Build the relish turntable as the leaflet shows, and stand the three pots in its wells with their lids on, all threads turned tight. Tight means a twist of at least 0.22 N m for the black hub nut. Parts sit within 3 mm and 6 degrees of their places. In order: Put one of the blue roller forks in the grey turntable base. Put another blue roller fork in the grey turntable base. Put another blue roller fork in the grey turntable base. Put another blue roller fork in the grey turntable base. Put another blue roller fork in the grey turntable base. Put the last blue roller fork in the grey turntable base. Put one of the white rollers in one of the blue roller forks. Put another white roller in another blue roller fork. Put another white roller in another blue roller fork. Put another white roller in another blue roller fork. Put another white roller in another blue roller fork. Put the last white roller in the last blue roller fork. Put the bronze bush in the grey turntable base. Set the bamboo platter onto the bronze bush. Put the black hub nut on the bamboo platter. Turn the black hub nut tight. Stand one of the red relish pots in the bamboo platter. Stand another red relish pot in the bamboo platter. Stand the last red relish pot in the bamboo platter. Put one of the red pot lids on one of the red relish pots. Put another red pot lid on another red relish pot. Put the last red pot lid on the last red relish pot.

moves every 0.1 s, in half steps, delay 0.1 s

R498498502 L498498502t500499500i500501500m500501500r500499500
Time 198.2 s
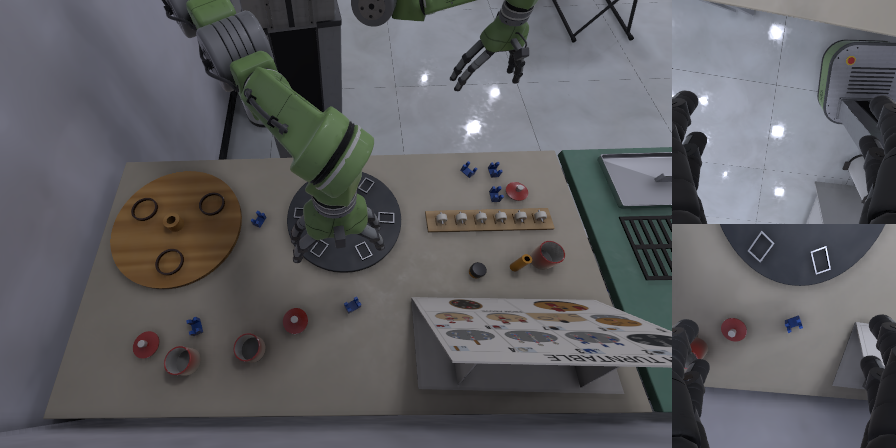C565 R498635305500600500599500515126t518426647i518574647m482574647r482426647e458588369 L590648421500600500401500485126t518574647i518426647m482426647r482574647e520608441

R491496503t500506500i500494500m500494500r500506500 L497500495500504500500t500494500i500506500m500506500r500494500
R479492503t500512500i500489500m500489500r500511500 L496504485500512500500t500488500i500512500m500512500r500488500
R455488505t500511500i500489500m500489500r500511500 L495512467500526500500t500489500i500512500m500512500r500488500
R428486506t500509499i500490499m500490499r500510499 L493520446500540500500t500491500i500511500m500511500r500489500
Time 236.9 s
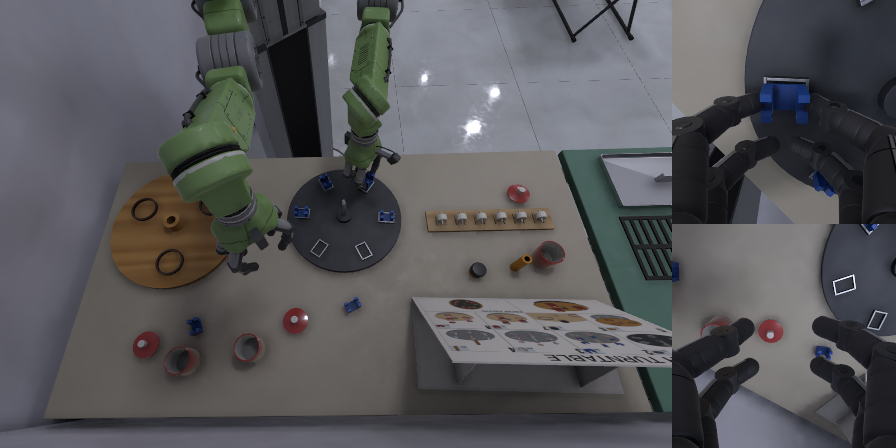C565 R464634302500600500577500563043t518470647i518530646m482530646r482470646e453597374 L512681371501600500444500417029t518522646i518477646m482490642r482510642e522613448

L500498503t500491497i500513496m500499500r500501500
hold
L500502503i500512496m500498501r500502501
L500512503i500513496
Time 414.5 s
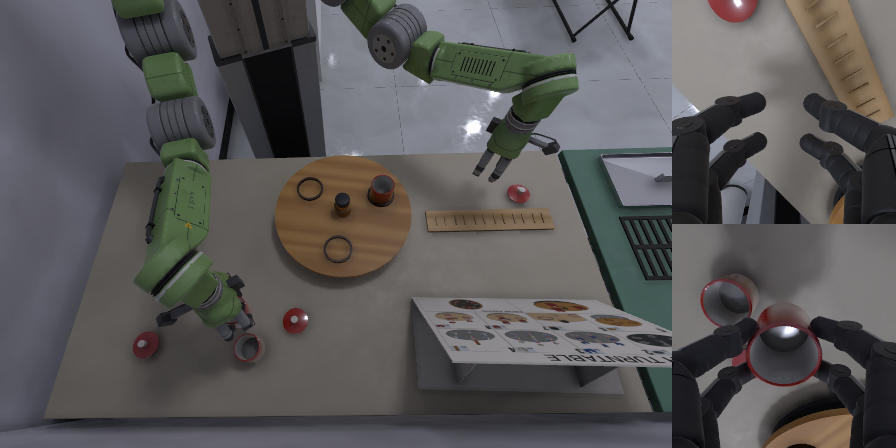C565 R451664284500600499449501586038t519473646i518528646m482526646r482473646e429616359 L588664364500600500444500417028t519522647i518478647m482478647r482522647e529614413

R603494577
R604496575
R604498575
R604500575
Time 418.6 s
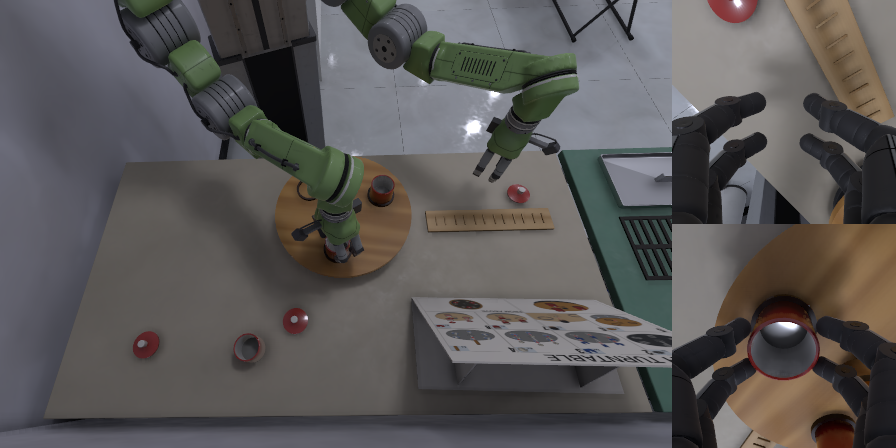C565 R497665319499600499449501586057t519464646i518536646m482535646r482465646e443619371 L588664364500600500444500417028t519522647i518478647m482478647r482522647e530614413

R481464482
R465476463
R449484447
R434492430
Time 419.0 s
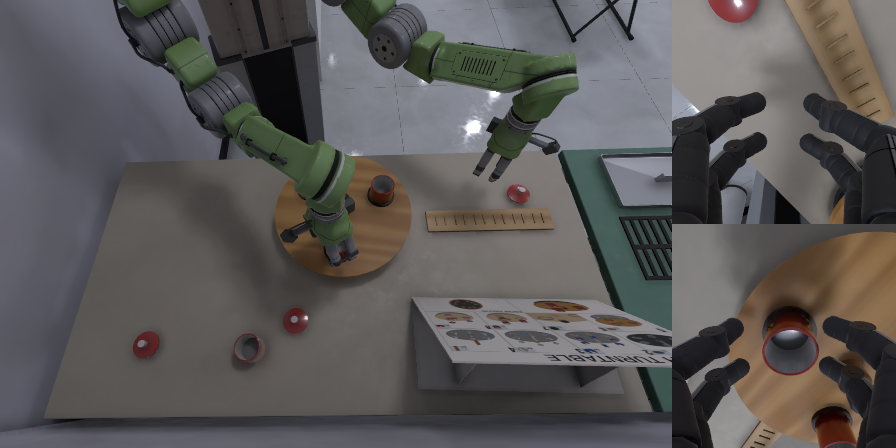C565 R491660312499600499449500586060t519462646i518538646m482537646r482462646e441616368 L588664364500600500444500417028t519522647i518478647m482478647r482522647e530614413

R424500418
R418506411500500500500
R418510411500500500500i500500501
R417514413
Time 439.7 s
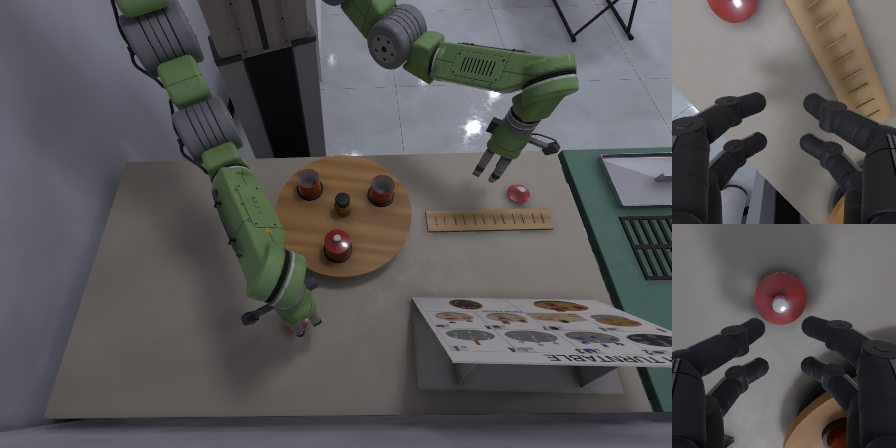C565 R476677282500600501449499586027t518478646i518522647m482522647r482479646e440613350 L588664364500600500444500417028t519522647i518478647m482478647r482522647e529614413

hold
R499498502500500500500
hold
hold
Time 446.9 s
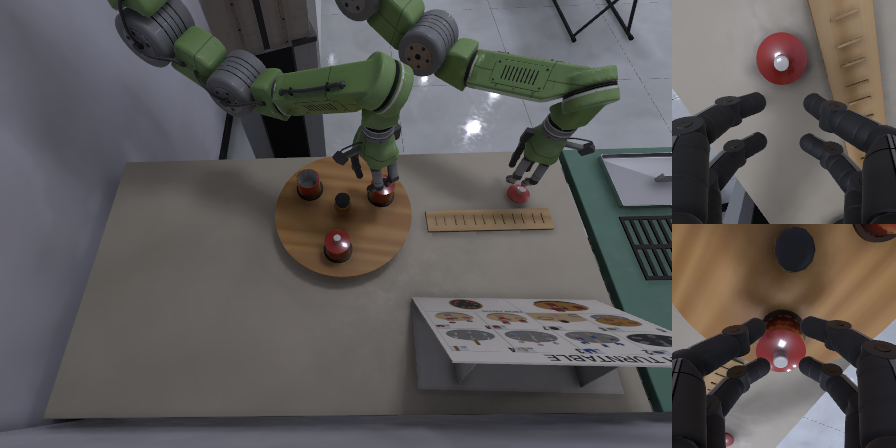C565 R511653349501600500449500586026t518479647i518521647m482520647r482480647e443615382 L611674365499600500466500406028t519522647i518478647m482478647r482522647e547614406

R376496443 L504514501
R378498443
R378500443
R379502442
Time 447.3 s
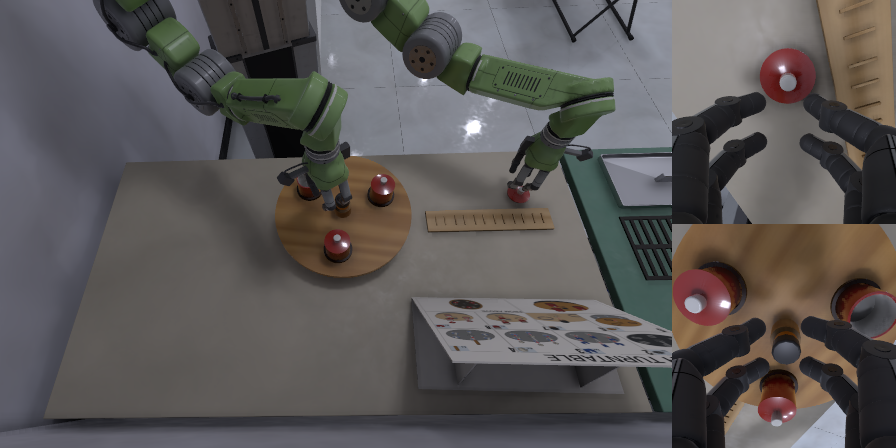C565 R486652337501600501449500586026t518479647i518521647m482521647r482479647e429615384 L613677365500600500467500406028t519522647i518478647m482478647r482522647e547615406

R379504442
R379506442
R376508443
R376510443
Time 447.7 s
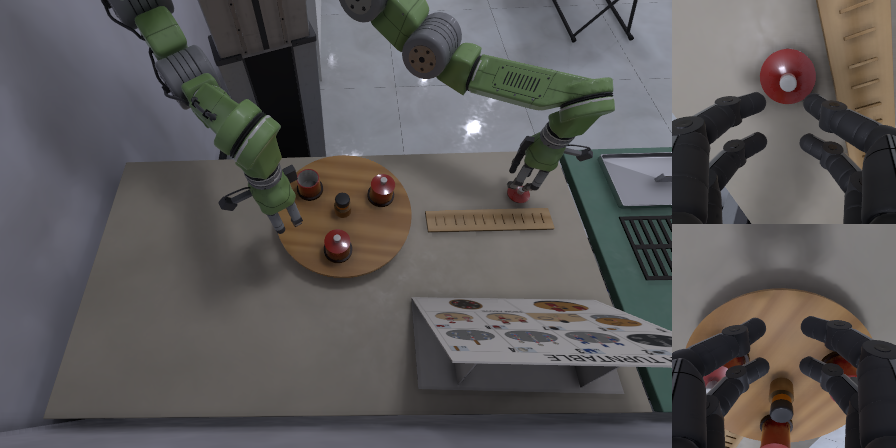C565 R462653325501600501449500586026t518479647i518521647m482521647r482479647e422614387 L613677365500600500467500406028t519522647i518478647m482478647r482522647e547615406

R378512443
R393514449
R409514457497500501500
R435514469
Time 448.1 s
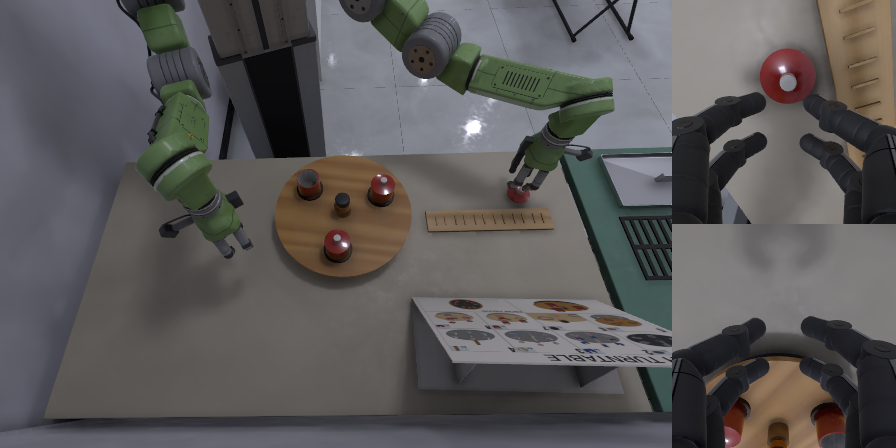C565 R439655314501600501449500586026t518479647i518521647m482521647r482479647e419614384 L613677365500600500467500406028t519522647i518478647m482478647r482522647e547615406

R458514482
R479508492
hold
hold
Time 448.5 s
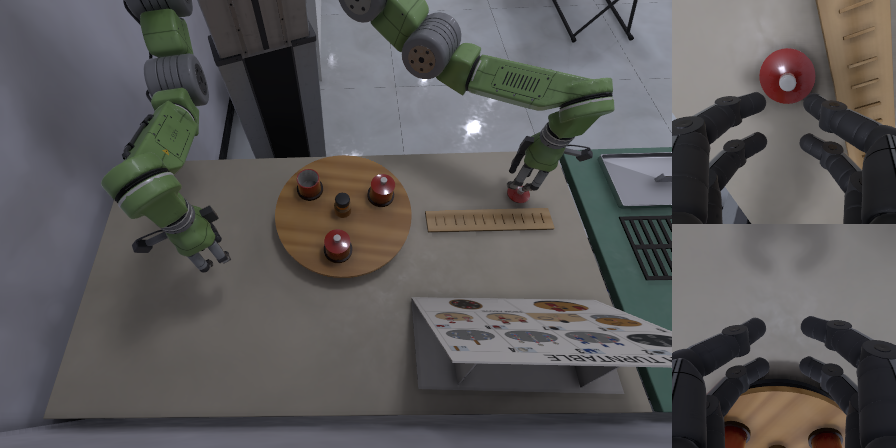C565 R432657310501600500449500586026t518479647i518521647m482521647r482479647e419614383 L613677365500600500467500406028t519522647i518478647m482478647r482522647e547615406

R499500502
hold
hold
L501516496
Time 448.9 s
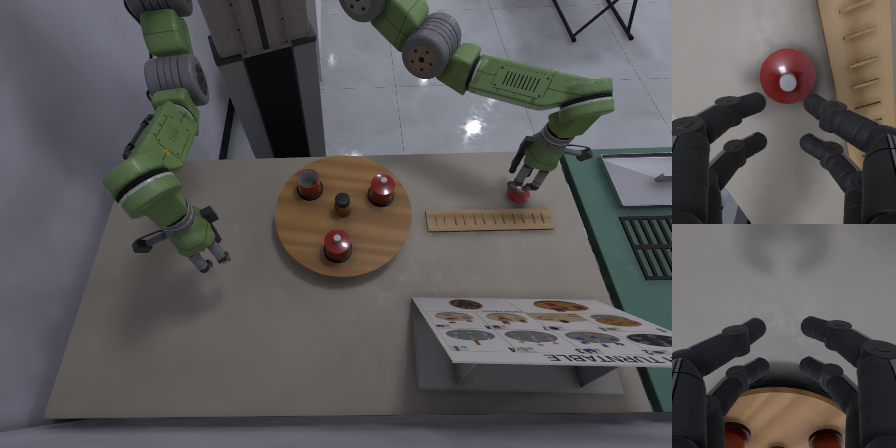C565 R432658310500600500449500586026t518479647i518521647m482521647r482479647e419615383 L613677365500600500467500406028t519522647i518478647m482478647r482522647e547615406

L505532491502500501500
L505538493
L503532497
L497526503
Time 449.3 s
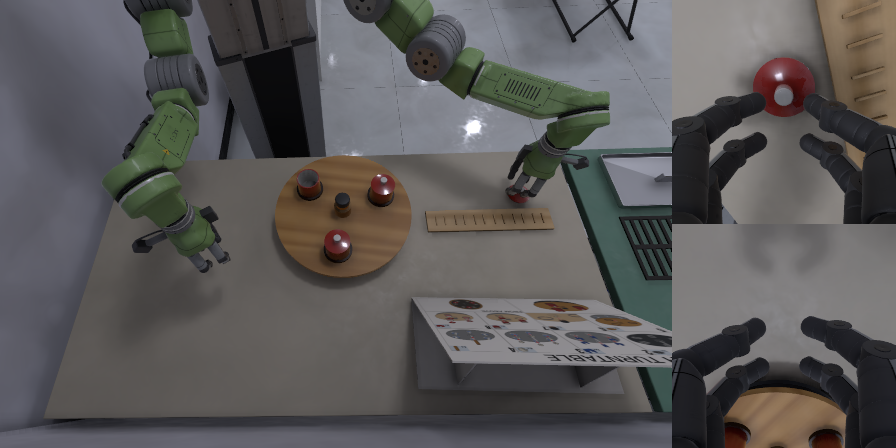C565 R432658310500600500449500586026t518479647i518521647m482521647r482479647e419615383 L614685363500600501467501406028t519522647i518478647m482478647r482522647e549615404

L497518503t500496500i500503500m500503500r500497500
L497508501498500499500t500491500i500508500m500509500r500491500
L497504501t500498499i500502499m500503499r500498499
Lt500494498i500509497m500510497r500491497
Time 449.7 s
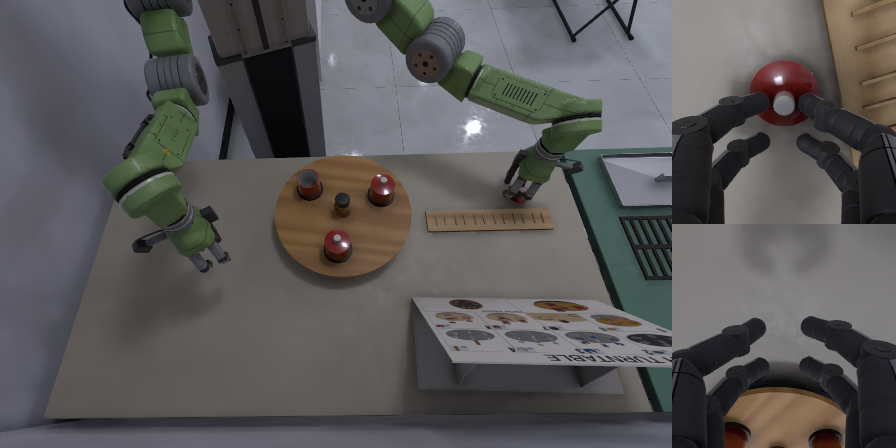C565 R432658310500600500449500586026t518479647i518521647m482521647r482479647e419615384 L614687364500600500467500406017t519516647i518483646m482484647r482516647e549616405

Lt500495500i500504500m500504500r500496500
Lt500497501i500502501r500497501
Lt500503500i500497501m500502501r500498501
L499498502t500497498i500505498m500504498r500497498
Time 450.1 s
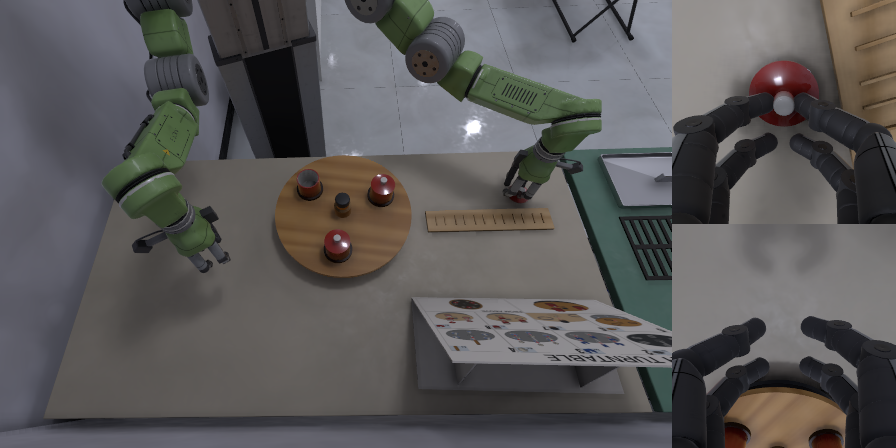C565 R432658310500600500449500586026t518479647i518521647m482521647r482479647e419615383 L614687364500600500467500406014t519515647i518484646m482488647r482513646e549616405

L499490502t500491496i500512495m500511495r500489495
L497482501t500484494i500520492m500518491r500483492
L488472498
L473466492t500487495m500512495
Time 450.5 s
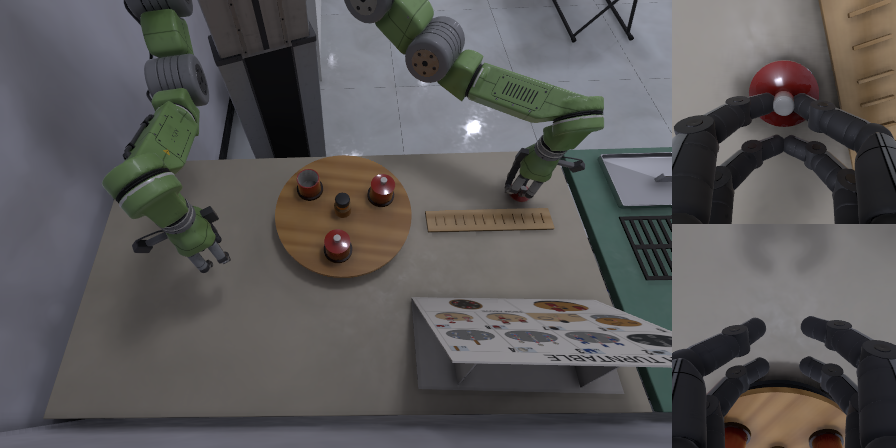C565 R432658310500600500449500586026t518479647i518521647m482521647r482479647e419615383 L613685363500600500467500406010t519512646i518486646m482495643r482506643e548616405

L449460483i500519492m500511495
L424456476
L399454468
L384452467
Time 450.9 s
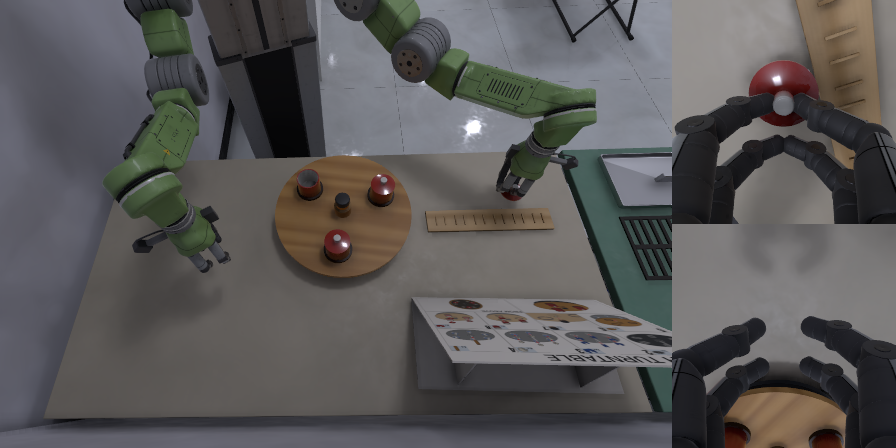C565 R432658310500600500449500586026t518479647i518521647m482521647r482479647e419615383 L599676359500600500467500406010t519512646i518486646m482495643r482506643e538618407

L375452468
L374452472
L374452476
L373452480
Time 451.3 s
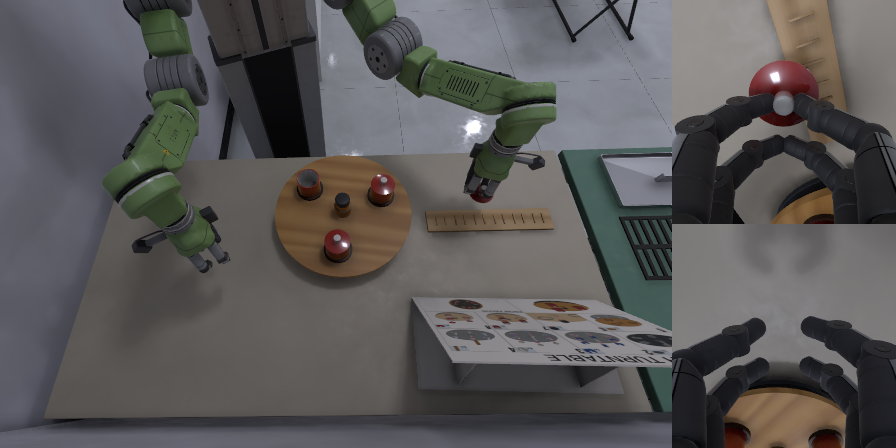C565 R432658310500600500449500586026t518479647i518521647m482521647r482479647e419615383 L574666352501600500467500406010t519512646i518486646m482495643r482506643e525618411

L373454484
L374456489
L374460495
L372464499
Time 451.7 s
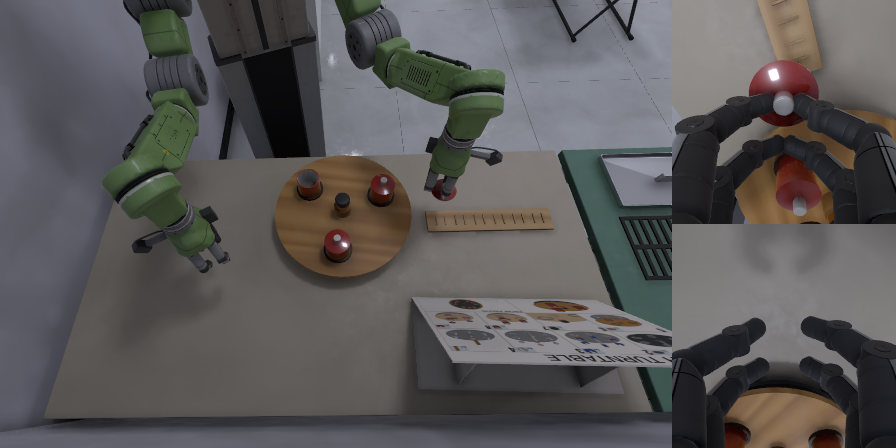C565 R432658310500600500449500586026t518479647i518521647m482521647r482479647e419615383 L548657350501600500467500406010t519512646i518486646m482495643r482506643e515616417

L371470503
L371476507
L374486512
L374494517
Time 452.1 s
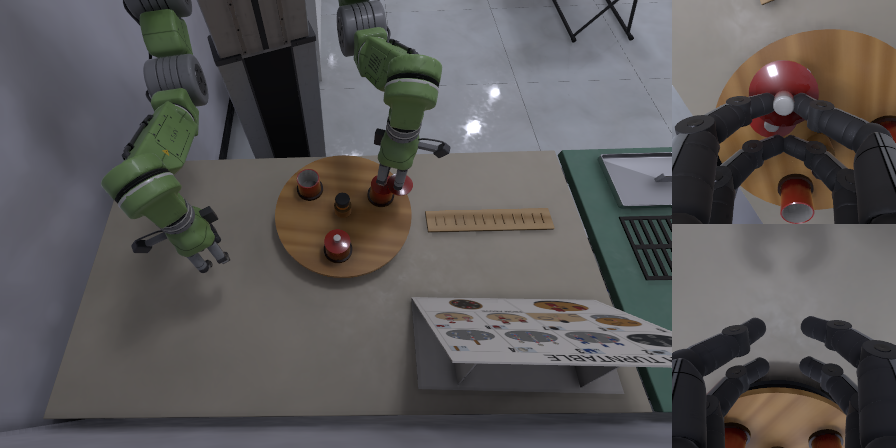C565 R432658310500600500449500586026t518479647i518521647m482521647r482479647e419615383 L522652351501600500467500406010t519512646i518486646m482495643r482506643e510615423

L375502521
L374508523
L374512529
L378514533
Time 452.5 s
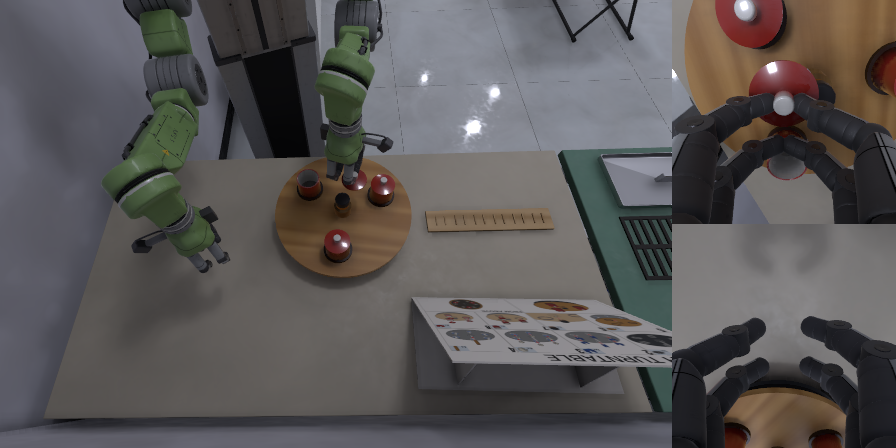C565 R432658310500600500449500586026t518479647i518521647m482521647r482479647e419615383 L496653355501600500467500406010t519512646i518486646m482495643r482506643e509617427

L391516534
L410516530
L437514521
L460510515
